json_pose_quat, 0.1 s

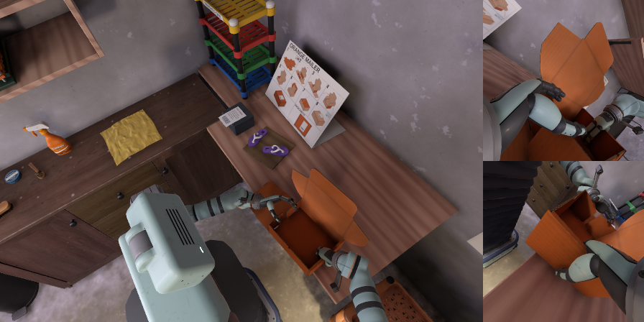R 434 -124 836, 1 -10 -99, -5 99 -10, 8, tips 13 39 103, 18 58 104, 4 62 104. L 414 81 906, 3 -100 3, -99 -4 -15, 64, tips 18 -2 105, 18 -80 105, 5 -79 105. Base. Camera 157 -247 1941, 20 51 -84, 84 -53 -12
{"right": {"position": [0.434, -0.124, 0.836], "rotation": [0.006, -0.026, 0.998, -0.051], "gripper": 0.008, "thumb": [0.013, 0.039, 0.103], "index": [0.018, 0.058, 0.104], "middle": [0.004, 0.062, 0.104]}, "left": {"position": [0.414, 0.081, 0.906], "rotation": [0.459, 0.462, -0.520, 0.553], "gripper": 0.064, "thumb": [0.018, -0.002, 0.105], "index": [0.018, -0.080, 0.105], "middle": [0.005, -0.079, 0.105]}, "base": [0.000, 0.000, 0.000]}

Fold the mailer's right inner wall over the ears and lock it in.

{"right": {"position": [0.435, -0.125, 0.835], "gripper": 0.005, "thumb": [0.013, 0.043, 0.102], "index": [0.018, 0.059, 0.105], "middle": [0.004, 0.063, 0.105]}, "left": {"position": [0.416, 0.080, 0.903], "rotation": [0.459, 0.463, -0.519, 0.553], "gripper": 0.067, "thumb": [0.013, 0.000, 0.105], "middle": [0.003, -0.080, 0.105]}}
